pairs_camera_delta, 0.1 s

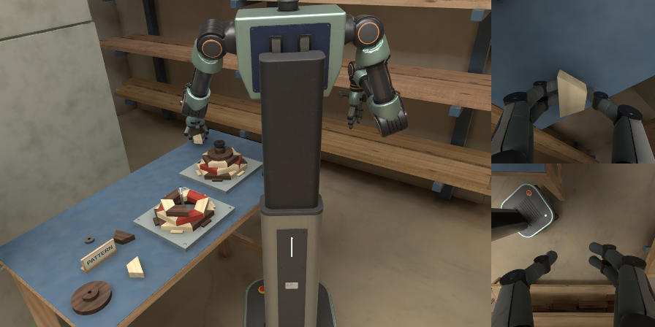R 468 -179 1658, 5 86 50, 54 -45 71, 48, tips 0 -33 146, 12 32 147, -12 32 147. L -243 -125 1935, 2 76 65, -98 16 -15, 36, tips 0 26 145, 12 -27 146, -12 -27 146. Base. Camera 883, -6 -86 -50

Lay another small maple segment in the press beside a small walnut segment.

R: position x=+0 y=+0 z=+0 grip=+1 thumb thumb_x=+0 thumb_y=+1 thumb_z=+0 index index_x=+0 index_y=+0 index_z=+0 middle middle_x=+0 middle_y=+0 middle_z=+0 | L: position x=-2 y=-16 z=-9 grip=-15 thumb thumb_x=+0 thumb_y=-8 thumb_z=-2 index index_x=+0 index_y=+7 index_z=-1 middle middle_x=+0 middle_y=+7 middle_z=-2
